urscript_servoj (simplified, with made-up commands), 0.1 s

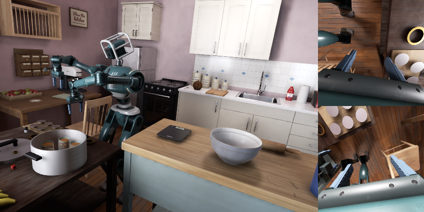R joints 129 63 -115 111 110 -95 45, 398 -300 287, -2 0 -100, 0 -100 0, 100. L joints 98 -2 -107 89 -81 75 -6, 384 -81 121, -1 3 -100, 100 -8 -1, 76. Torso joints 402. Base. Camera 1212 1322 633, -78 -57 -27, -61 79 8
right: servoj([2.2481, 1.1046, -2.0007, 1.9442, 1.9175, -1.6515, 0.7880])
right: rq_move(24)
left: servoj([1.7120, -0.0319, -1.8698, 1.5553, -1.4132, 1.3040, -0.1054])
left: rq_move(78)
set_torso([0.402])
set_base([0.000, 0.000, 0.0000])

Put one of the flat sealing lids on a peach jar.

left: servoj([1.6589, -0.0916, -1.8942, 1.4797, -1.4445, 1.2542, 0.0025])
